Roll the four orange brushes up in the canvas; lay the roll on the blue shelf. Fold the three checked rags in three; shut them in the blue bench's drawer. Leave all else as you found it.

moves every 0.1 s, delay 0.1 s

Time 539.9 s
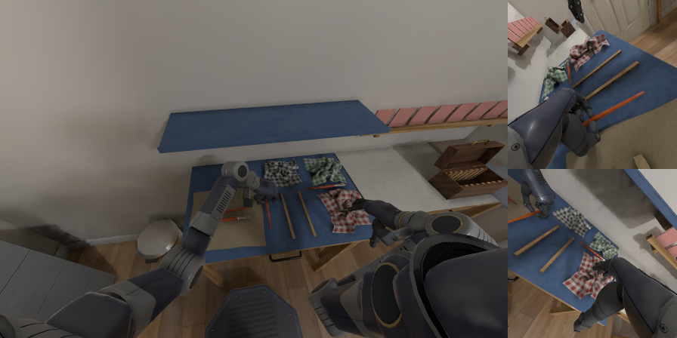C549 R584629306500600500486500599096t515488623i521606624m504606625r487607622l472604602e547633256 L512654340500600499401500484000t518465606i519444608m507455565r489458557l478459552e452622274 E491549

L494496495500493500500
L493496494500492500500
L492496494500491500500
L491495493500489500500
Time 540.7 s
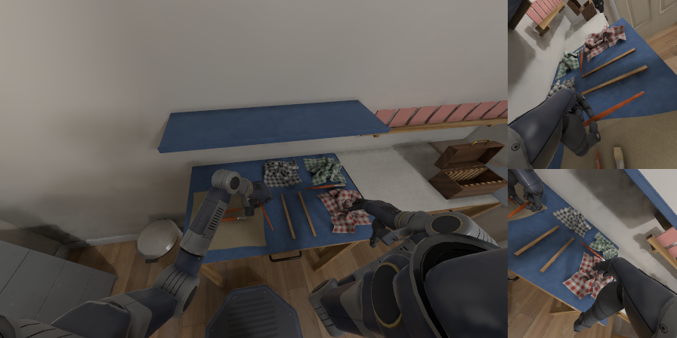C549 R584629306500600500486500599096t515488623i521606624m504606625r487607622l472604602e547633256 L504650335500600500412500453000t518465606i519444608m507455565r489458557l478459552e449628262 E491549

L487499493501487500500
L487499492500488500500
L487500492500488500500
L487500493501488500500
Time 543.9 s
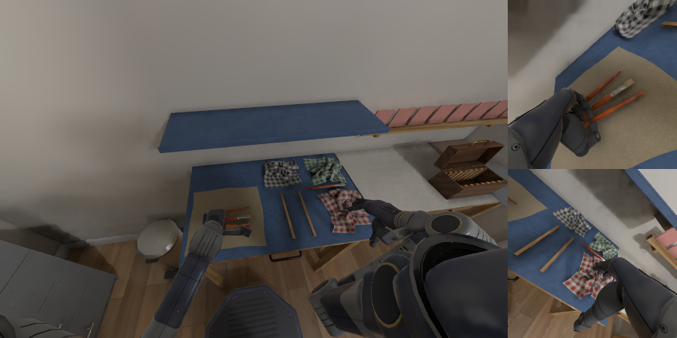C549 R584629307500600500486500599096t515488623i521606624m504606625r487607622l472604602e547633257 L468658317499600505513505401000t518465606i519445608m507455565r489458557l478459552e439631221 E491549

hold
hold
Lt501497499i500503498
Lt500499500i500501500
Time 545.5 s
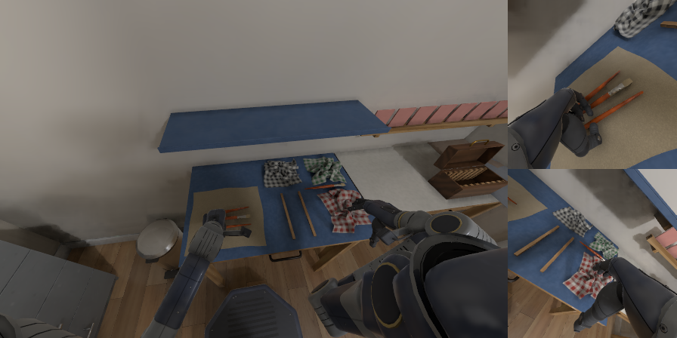C549 R584629306500600500486500599096t515488623i521606624m504606625r487607622l472604602e547633257 L468658317499600505513505401007t518469606i518438608m507455565r489458557l478459552e439631220 E491549

L500488499i500498500m500500501r500500501l500500501
L500487499i500499499m500501505r500501504l500500503
L500490499m500501507l501502505
L500495499
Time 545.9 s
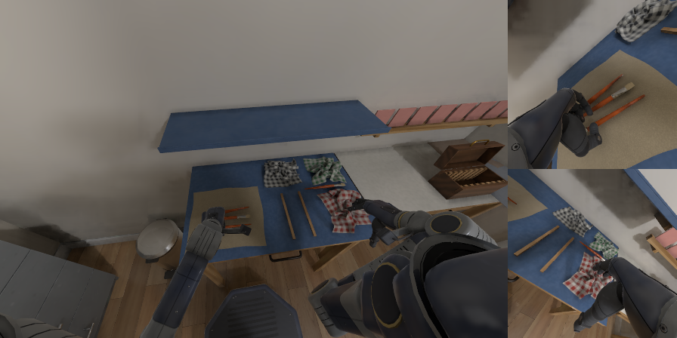C549 R584629306500600500486500599096t515488623i521606624m504606625r487607622l472604602e547633257 L468653317499600505513505401007t518469606i518437608m507456569r490459560l478459555e440631222 E491549

Lm500500504r500500502l500500502
Lr500500502l500500502
hold
Rm500499500 Lm500500501r500500502
Ri498500500m500485500r500492501l500499501 Lr500500502l501500501
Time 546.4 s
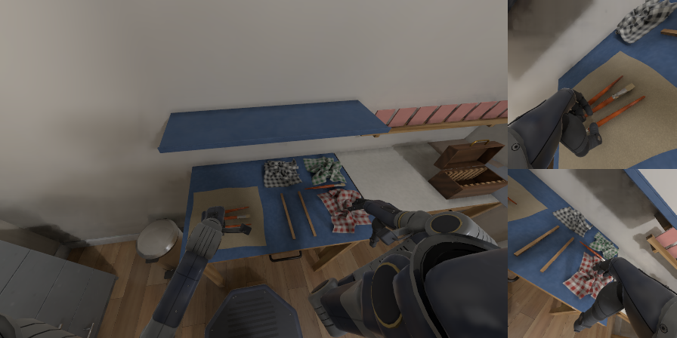C549 R584629306500600500486500599096t515488623i521606624m504606625r487607622l472604602e547633257 L468653317499600505513505401007t518469606i518437608m507457573r490459563l478460558e440631222 E491549

Ri496500500m500453485r500462496l502480507 Lr500500502
Ri495500500m501446465r502438471l505448498
Rm502460454r502448450l507438471 Lr500501501
Ri498500500m502483465r503475452l505460452 Ll500501501
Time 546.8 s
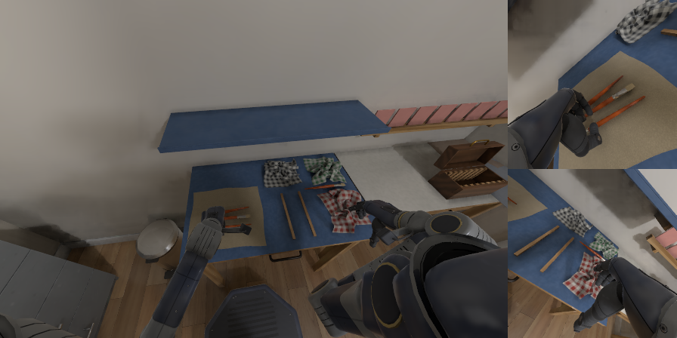C549 R584629306500600500486500599080t515488623i517606624m504560609r487565615l474579609e547633257 L468653317499600505513505401006t518469606i518437608m507457574r490459565l479460559e440631222 E491549

hold
Rl500501483
Rl500501497
R500500500t500508501i500492501r500500499l500501498 L499499499
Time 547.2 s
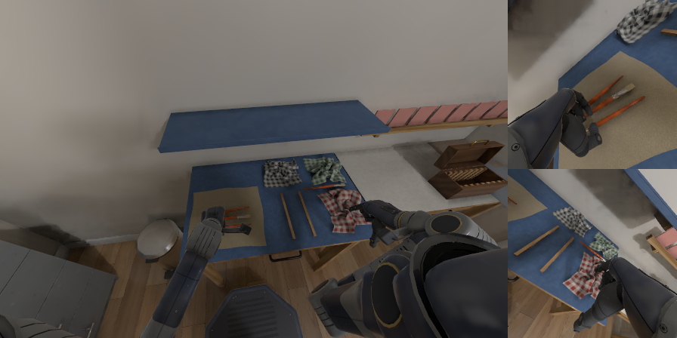C549 R584629306500600500486500599072t515488623i515605624m506543575r490540567l478539562e547633257 L468653317499600505513505401006t518469606i518437608m507457574r490460566l479461560e440631222 E491549

R499500502t500512501i500489501 L498497499
R499500504t500513501i500488501 L497493499
R499501507t500511497i500487491 L495490498
R499502512t500511491i500486486 L492488497
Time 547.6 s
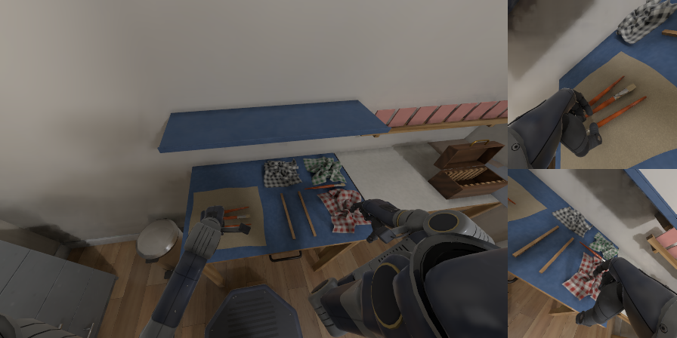C549 R584629308500600500486500599052t515501624i515592625m506543574r490540566l478540560e547633257 L467651317499600505513505401006t518469606i518437608m507457574r490460566l479461560e440632223 E491549

R499502516t501513483i501488484 L489488496501501500500
R498502518i501490491 L486489495
R498503521t500511491i501490496 L484490495500501500500
R498504522t500510497i501490499 L483492494500502500500
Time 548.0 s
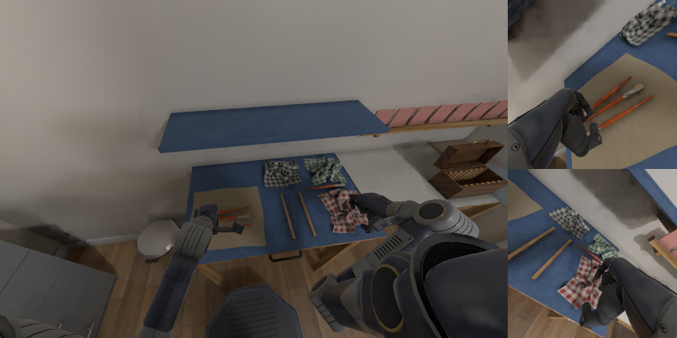C549 R584630316500600499486501599028t517516608i516575608m506543574r490540566l478540560e548632260 L462646316499600506512506401006t518469606i518437608m507457574r490460566l479461560e440631221 E491549

R498503522t501510499i501495500 L481494493501503500500
R498503522t501508500i500495500 L480495493501503500500
R498503522t500498499i500498499 L479496493500503500500
R498503522t500502498i501491497m500500498r500501498l501500498 L479497493500503500500
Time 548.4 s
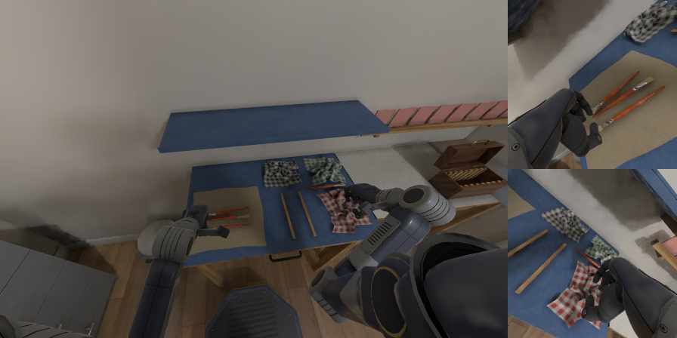C549 R583632325500600499486501599014t517526607i517567608m506543574r490540566l478540560e549632263 L455644313499600506509506401006t518469606i518437608m507457574r490460566l479461560e441630216 E491549

R498503522501501500500t500500499i500498500m500501500r500501500l501500500 L479497492501503500500
R498503522t501502501 L479497492501503500500
R498503522t501501501i500501501m500500501r500500501 L479497493501502500500
R499505521t500506498i501494497m500500498r500500498l500500499 L480497493501502500500
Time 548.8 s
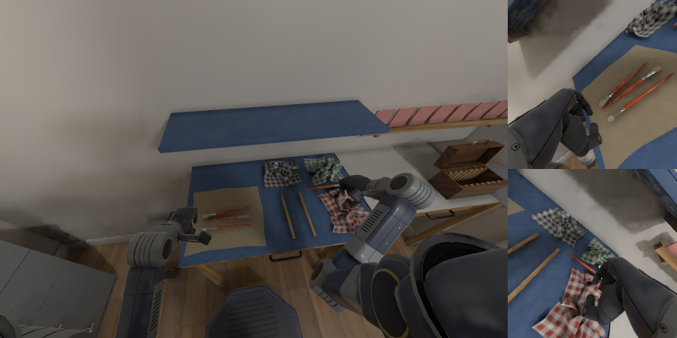C549 R582634337500600500486500599011t517527606i518563608m506544574r490541566l479540560e550631269 L444642310500600507503507400006t518469606i518437608m507457574r490460566l479461560e444629211 E491549

R499506521t500502500i500501500m499500500r499500500l500499500 L480497492500503500500
R499507521m500500501 L479497492500503500500
R499508520r500500501 L479497493501503500500
R499510519 L481497493
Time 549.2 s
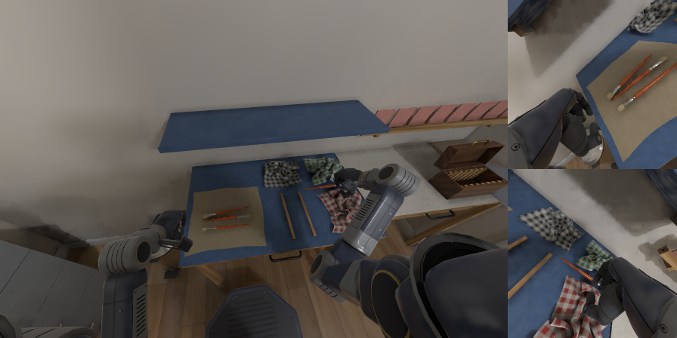C549 R582637347500600500486500599009t518530606i518564607m506543574r490540566l479539560e550629273 L435641307500600508499508400007t518469606i518437608m507457574r490460566l479461560e447628211 E491549

R499511518 L485498494500502500500
R499512518 L489498496
R500513518 L492499497500501500500
R500512517 L496499498
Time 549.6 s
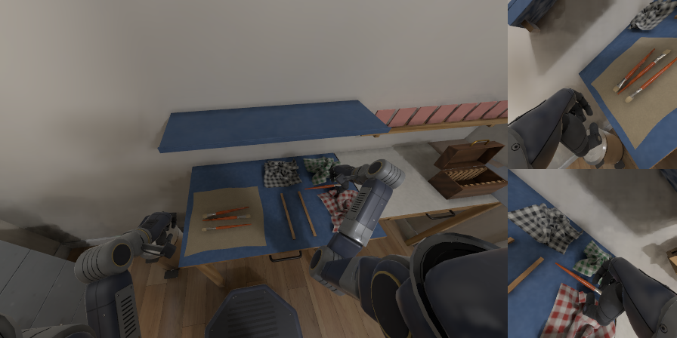C549 R582643356500600500486500599009t518530606i518564608m506543574r490540566l479539560e550628276 L429640305501600509496509400007t518469606i518437608m507457574r490460566l479461560e448629212 E491549

R500511516
R500510513
R500508510 L500500499
R500506507
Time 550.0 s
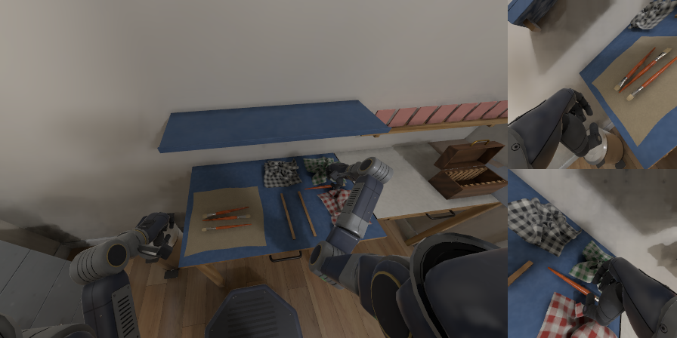C549 R582647362500600500486500599009t518530606i518564608m506543574r490540566l479539560e550628278 L428640305500600509496509400007t518469606i518437608m507457574r490460566l479461560e448629212 E491549

R500503504
R500501502
hold
hold
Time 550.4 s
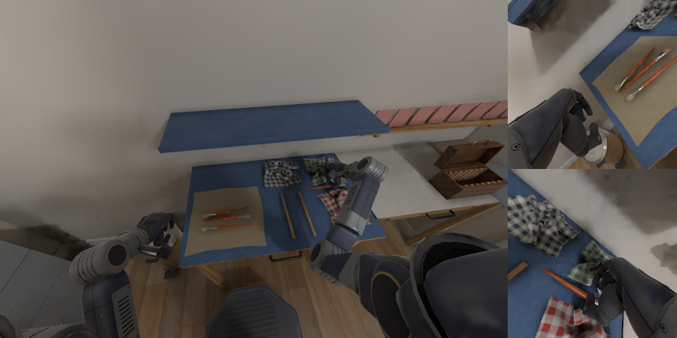C549 R582649365500600500486500599009t518530606i518564608m506543574r490540566l479539560e551627280 L428640305500600509496509400007t518469606i518437608m507457574r490460566l479461560e448629212 E491549

hold
hold
hold
R500499498
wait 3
R500500499
R500502499
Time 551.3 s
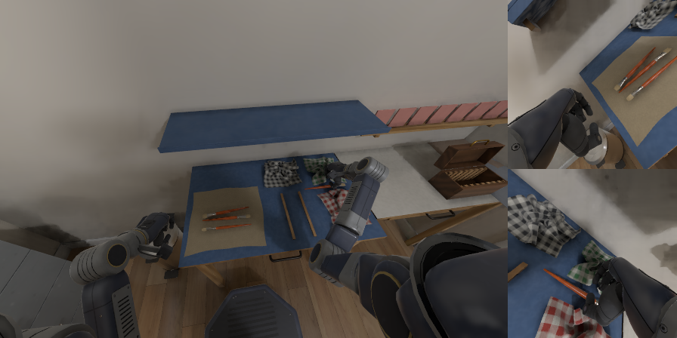C549 R582649364500600500486500599009t518530606i518564608m506543574r490540566l479539560e551627279 L428640305500600509496509400007t518469606i518437608m507457574r490460566l479461560e448629212 E491549

R501504499
R502506499
R502508498
R501508499
